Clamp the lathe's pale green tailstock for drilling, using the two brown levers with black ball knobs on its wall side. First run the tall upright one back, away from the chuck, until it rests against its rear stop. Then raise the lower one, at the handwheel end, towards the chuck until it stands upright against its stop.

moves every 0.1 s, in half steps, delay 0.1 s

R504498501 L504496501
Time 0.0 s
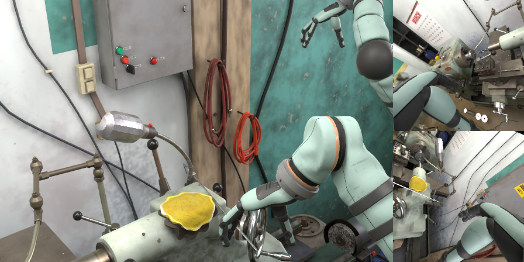C526 R582612609500600500401500513081t513490603i518589604m503590605e599603546 L520632422500600500599500487080t513510603i518411604m503411605e586634382

R493504501497502503500t500506501i500494501m500494500
R475512500491504506500t500511501i500489501m500488500e489510500
R455522500486508508500t500511501i500488501m500488500e480518500 L501498501
R436532501482510513500t500512500i500489500m500488500e469526503
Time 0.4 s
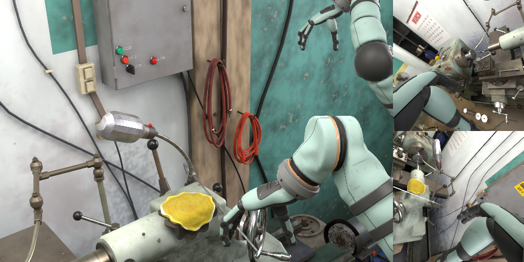C526 R577614608497600496401498515070t513498605i518580606m503581605e598604546 L520632422500600500599500487080t513510603i518411604m503411605e586634382

R422540501479512515500t500511500i500489500m500488500e455542508
R417546501476514518500t500512500i500490500m500488500e450550510
R415548502473514518500t500512500i500489500m500488500e449558511
R415546502473514518500t500511500i500488500m500488500e452558511
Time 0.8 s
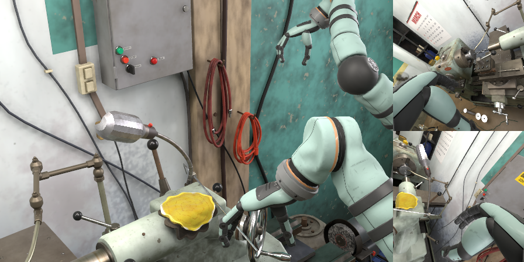C526 R559623608485597480404490526043t513511605i518567606m503566605e590612548 L519632422500600500599500487080t513510603i518411604m503411605e586634382

R414548504474514520500t500510500i500487500m500488500e453566510
R415548502474514520500t500510500i500487500m500488500e450580515
R415548502474514520500t500511500i500493500m500494500e450592518
R412548502474514520500t500504500i500495500m500495500
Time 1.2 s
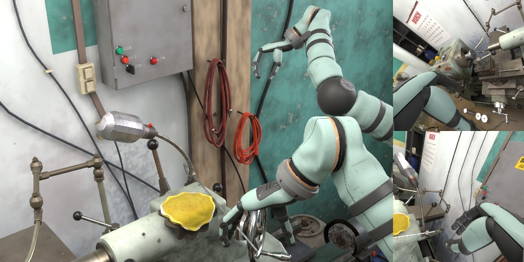C526 R539634607470588464409485538015t513524605i518552606m503552606e579626550 L520632422500600500599500487080t513510603i518411604m503411605e586634382

R412550502474514520500t500505500
R414550501474514520500t501507498i500494498m500496499
R414550501473514518500t500503499i500500499m500499499e484568499
R414548498473516518500i500501500
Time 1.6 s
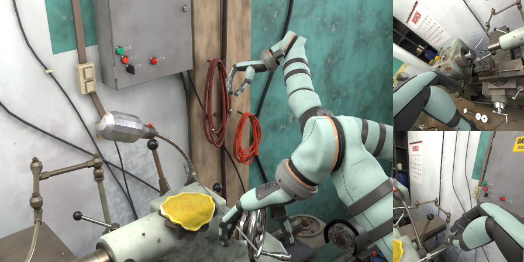C526 R518645607455575452416482550003t513531604i518546605m503548605e571647554 L519632422500600500599500487080t513510603i518411604m503411605e586634382

R412546494474516520500t499498501
R411544492474516520500
R411546490474516520500t500504501i500495500m500496501
R411544487474516520500t500505500i500494500
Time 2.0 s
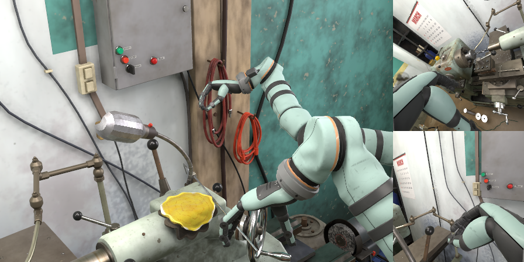C526 R498655605440557444424483563006t513530605i518548606m503548605e569656553 L520632422500600500599500487080t513510603i518411604m503411605e586634382

R418538483476514518500t500506499i500494499m500495500
R427530477480514517500t500507498i500495498m500498499e499502493
R444520477484512513500t502518493i499488495m500495497e500482494
R462508479489508508500t503520492i498488495m500495497e501480496
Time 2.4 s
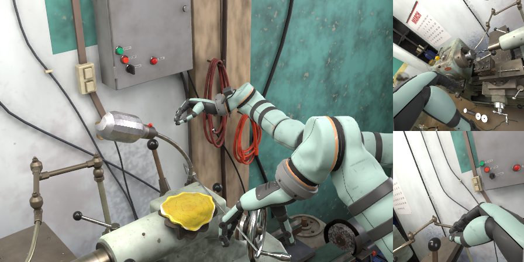C526 R480664601429539442433486573000t512536604i518543605m503543605e569659551 L519632422500600500599500487080t513510603i518411604m503411605e586634382

R479502484494504506500t502510497i498493498m500498499e500488500
R494500494497502503500t502501500i500498499m501500500e501494501
Rt502501499
R503496503t501501499m500499500
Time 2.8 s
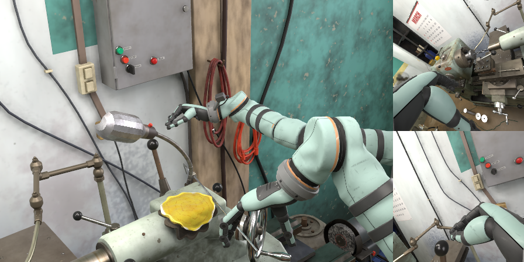C526 R475664598426534442435487575000t511537604i517542606m504543605e569656550 L520632422500600500599500487080t513510603i518411604m503411605e586634382

Rt501503499
R503496500t501504499
R497498494m500499500
R482502482e501492504
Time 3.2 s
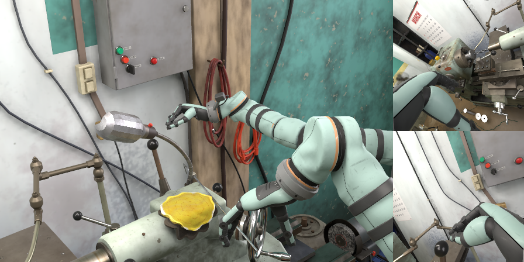C526 R475664598426534442435487575000t511535604i518541605m503542605e570655550 L520632422500600500599500487080t513510603i518411604m503411605e586634382

R462504467t501503499i501500500e503492506
R446506454i501501500e500502514
R442512453t501502499
R451522462
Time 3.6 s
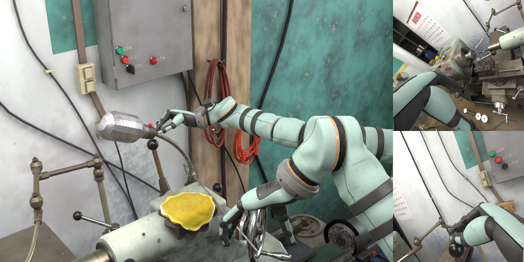C526 R465666590426534442435487575000t511535604i519541605m503542605e570654552 L520632422500600500599500487080t513510603i518411604m503411605e586634382

R466526474t501503499
R487532490
R507526501
R524514513
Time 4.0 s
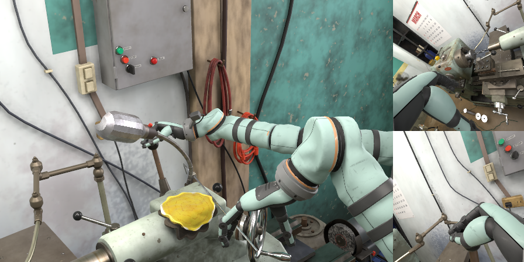C526 R459673585426534442435487575000t511535604i519541605m503542605e569659556 L519632422500600500599500487080t513510603i518411604m503411605e586634382

R537506526t501513495i499494498m500496498
R546508536t503527486i498485492m501488493
R554514543t505536477i497478486m501483490
R558524547t506533479
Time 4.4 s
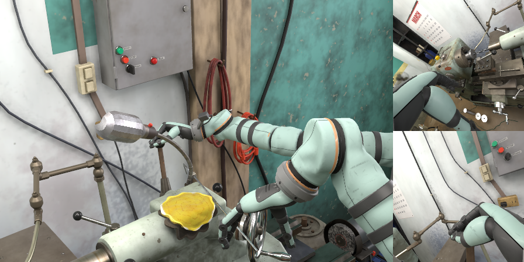C526 R465674589426534442435487575000t510539603i517538604m503545606e569659552 L519632421500600500599500487080t513510603i518411604m503411605e586634382

R555532547t508530482
R548538546i498482489m501483490
R541540538
R534538531i498481488
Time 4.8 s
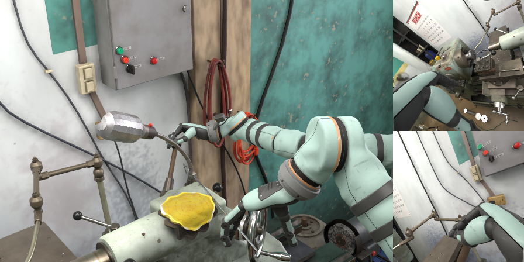C526 R476680598426534442435487575000t510542602i517537603m503544605e569661550 L520632422500600500599500487080t513510603i518411604m503411605e586634382

R528534526t508530480m501487492
R524530521
R520528520
R518528521
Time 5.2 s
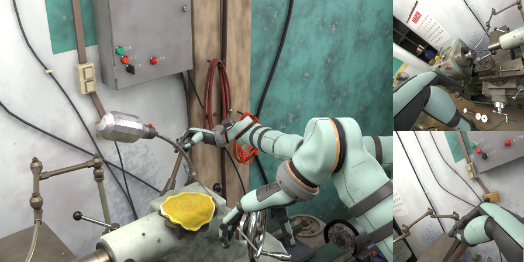C526 R480685601426534442435486575000t511543602i517537603m504544605e569664551 L520632421500600500599500487080t513510603i518411604m503411605e586634382

R517528523499502499500m500485492
hold
R513522521
hold
L503494511
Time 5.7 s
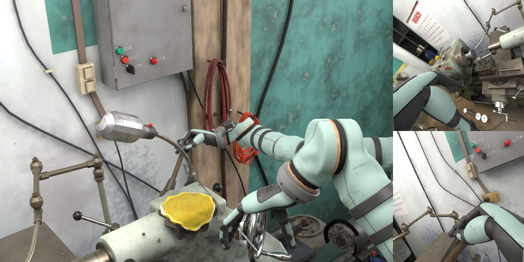C526 R481686601426534442435486574000t511543602i517537603m505546606e569666552 L520632421500600500599500487080t513510603i518411604m503411605e586634382

R510516518t504520489i498487493m500489495
R501500513t501505498i499497499m500497499
R496482507t500499500i500501500m500501500
R497464506m499502500
R506454509t502500499i501504500m500502499
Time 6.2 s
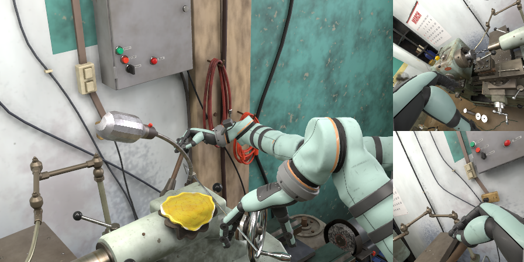C526 R480685602426535442435487575000t510540603i517538604m505547607e569664551 L520632422500600500599500487080t513510603i518411604m503411605e586634382

R528464517497500503500t502495500i500506500m500504499 L503498497
R548480529496502504500t503490501i501512501m499504499 L504498493
R565496546493502504500t503489502i501512501
R575510558490502504500t503495502i500505501m499496500
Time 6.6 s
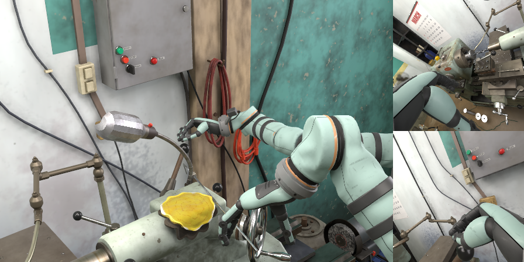C526 R485678606425532442436488576000t509537602i518542604m505551606e569661551 L519632422500600500599500487080t513510603i518411604m503411605e586634382

R575526567490502504500
R570542568490502504500t501501501
R563554561490500504500
R558562553491500506500
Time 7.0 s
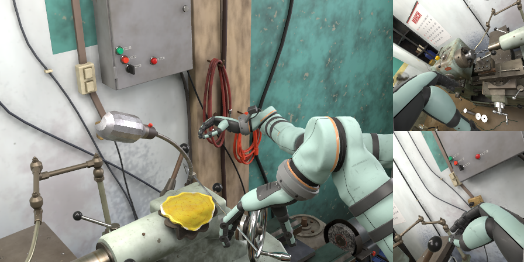C526 R500684619423526442438491578003t512531604i518547605m504547606e569665558 L520632422500600500599500487080t513510603i518411604m503411605e586634382

R552568547491502506500e511556545
R544576541492502503500e515560541
R538582536492502503500
R535586533491502506500
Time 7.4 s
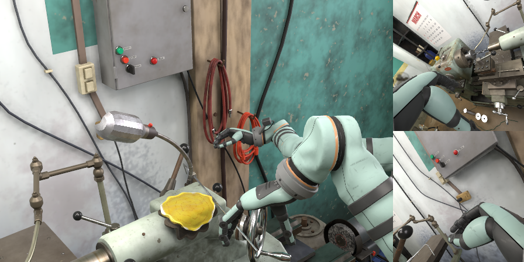C526 R511699630422519441439495579003t513531605i518547605m504547605e571677568 L520632422500600500599500487080t513510603i518411604m503411605e586634382

R528590528491502506500
R522592526492504503500
R518594518492504503500
R514592511492502503500
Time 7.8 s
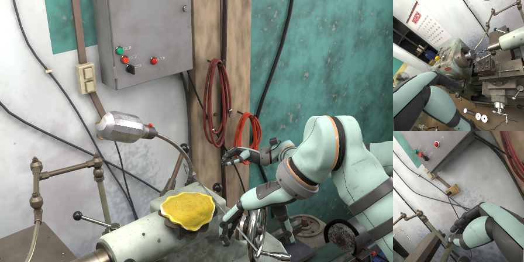C526 R517719637420513441440498580003t513532605i518547605m504547605e577688578 L520632423500600500599500487080t513510603i518411604m503411605e586634382

R508584506494502503500
R504568504
R503550500
R501532499
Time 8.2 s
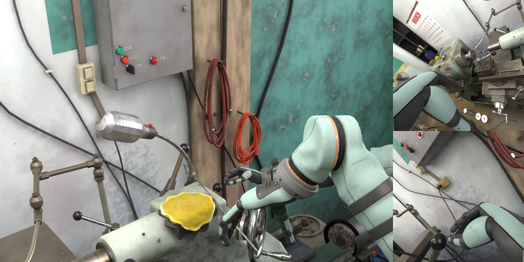C526 R518738639419508441441500581003t513532605i518547605m504547605e585699586 L520632423500600500599500487080t513510603i518411604m503411605e586634382

R501514499
hold
hold
hold
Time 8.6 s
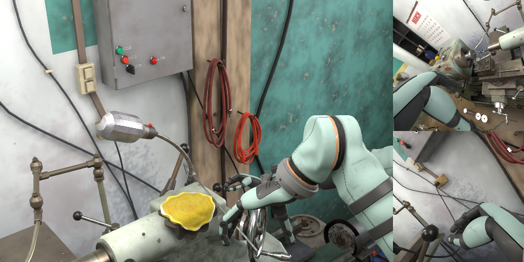C526 R518743639419508442441500581003t513532605i518547605m504547605e588702588 L520632423500600500599500487080t513510603i518411604m503411605e586634382

hold
hold
R504494499
hold
hold
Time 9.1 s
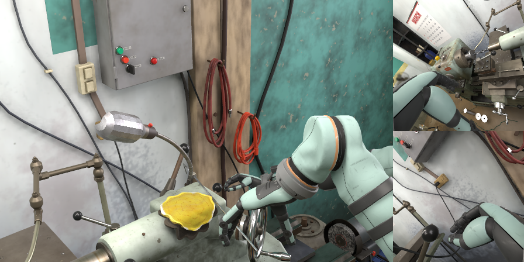C526 R518742638419509442442500581003t513532605i518547605m504547605e587702587 L520632423500600500599500487080t513510603i518411604m503411605e586634382

R489494486
R475494474
R470490473
R473484476
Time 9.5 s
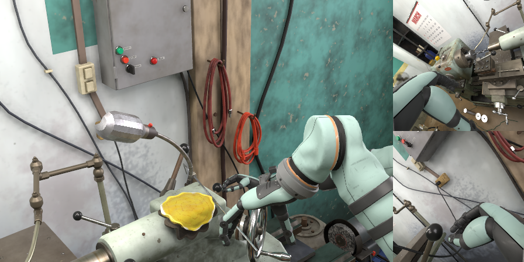C526 R516742636419509442442500581003t513532605i518547605m504547605e586701585 L520632423500600500599500487080t513510603i518411604m503411605e586634382

R479474482
R483462483
R480452477
R475450472
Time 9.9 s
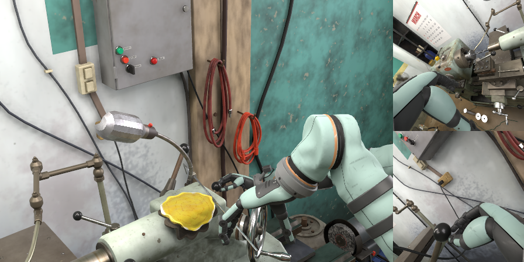C526 R511738633419509442442500581004t512531605i517549606m504547605e582697581 L520632423500600500599500487080t513510603i518411604m503411605e586634382

R470450467e478474469
R466452466t503501500i500497500
R465458464t504501500i500496499
R463466466t505501500i500495499
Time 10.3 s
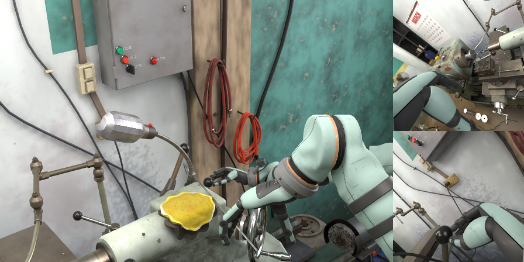C526 R504728627419509442442500581005t510531605i518549606m504547605e576689574 L520632423500600500599500487080t513510603i518411604m503411605e586634382

R468476470t506501500
R472486474i500496499
R477490477t504502499
R475492474i500497499m500501500
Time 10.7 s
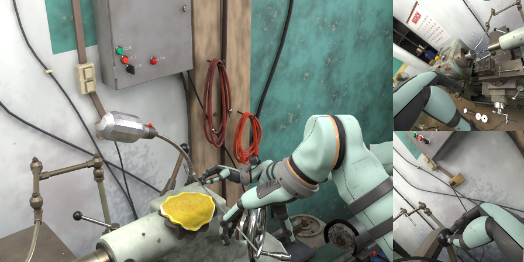C526 R499725623419509442442500581004t512530605i518547606m504546605e575687572 L520632423500600500599500487080t513510603i518411604m503411605e586634382

R472492472t504504499
R470494470
R472494472t504506499i500498499
hold
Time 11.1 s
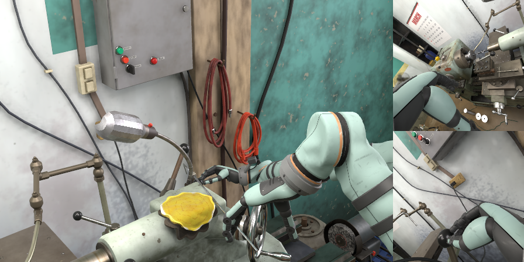C526 R498725622419509442442500582005t512529605i518547606m503546604e575687572 L521631424500600500599500487080t513510603i518411604m503411605e586634382

R472494472t504507499m500502502
hold
R473494473t504504499i499501499m500506502
R486494483t504497499i500508499m500513502
R503492497t504490499i500515498m500516501
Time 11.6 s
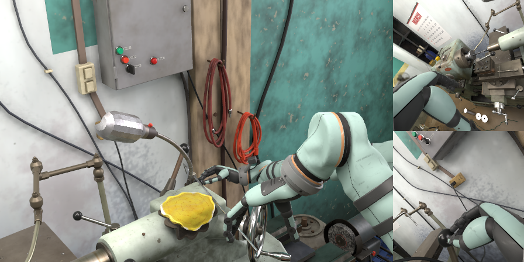C526 R498725622419509442442500581006t512529605i518549605m503548604e574687571 L521631423500600500599500487080t513510603i518411604m503411605e586635382

R530492519t504481499i499522498m501520500
R559490540t502475498i499522499m500518499
R579482554t498481500i500515501
R582476557t497490501i500506502
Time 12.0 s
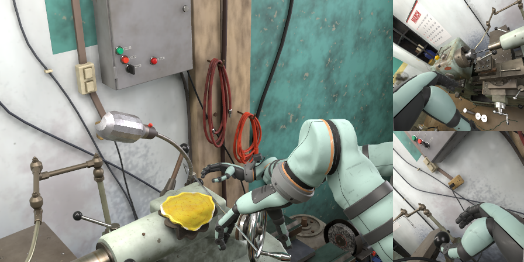C526 R505723626419509442442500581052t516508604i517573604m504572605e575687573 L518633421501600500599499487080t513510603i518411604m503411605e586634382

R576472548m500502500
R566466539t498500500
R547468527t499501500
R527476513
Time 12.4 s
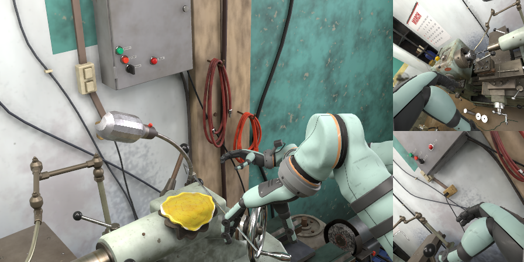C526 R521717637419509442442500581061t513502605i517576605m503576605e576687577 L520631423500600500599500487080t513510603i518411604m503411605e586634382

R513484504
Re501506499
hold
hold
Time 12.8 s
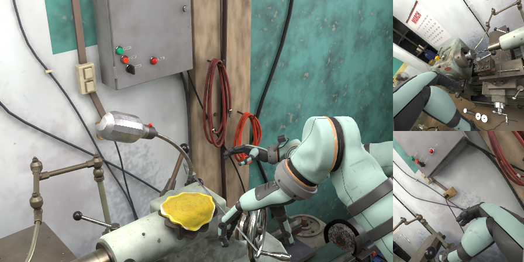C526 R523715638419509442442500581060t513503605i517576605m504576605e577688577 L519632422500600500599500487080t513510603i518411604m503411605e586634382

hold
hold
hold
hold
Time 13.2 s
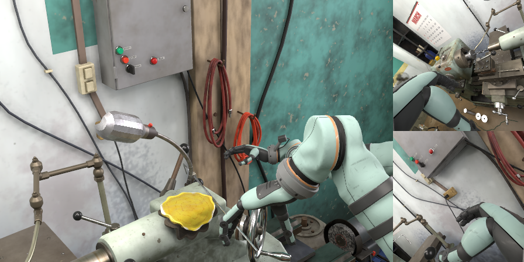C526 R523715638419509442442500581060t513503605i517576605m504576605e577688577 L520632423500600500599500487080t513510603i518411604m503411605e586634382

hold
hold
hold
hold
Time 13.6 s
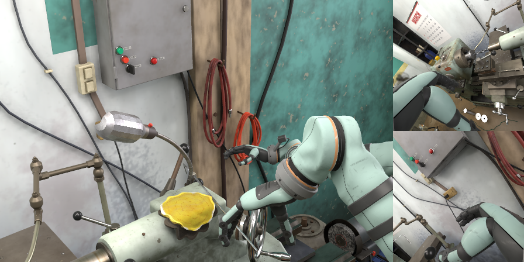C526 R523715638419509442442500581060t513503605i517576605m504576605e577688577 L520632423500600500599500487080t513510603i518411604m503411605e586634382

hold
hold
hold
hold
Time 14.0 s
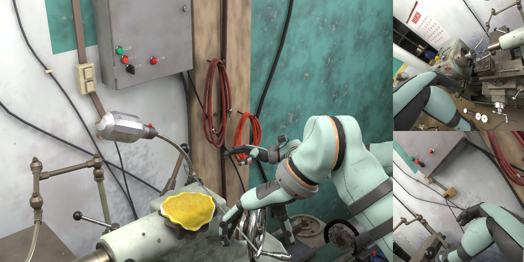C526 R523715638419509442442500581060t513503605i517576605m504576605e577688577 L520632423500600500599500487080t513510603i518411604m503411605e586634382

done
